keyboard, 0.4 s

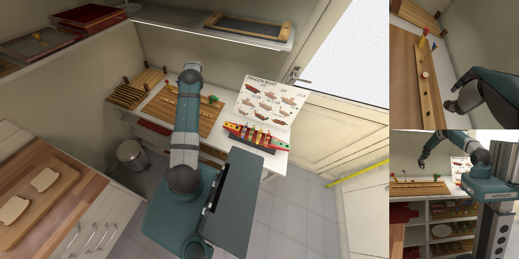R 8 679 892, 17 98 3, -16 0 99, 14, tips 15 27 124, 15 68 125, 7 44 74. Base. Head -65 55. Camera 1671, 0 82 57, 100 0 0

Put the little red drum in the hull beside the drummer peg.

> x1 B 82 0 0.3
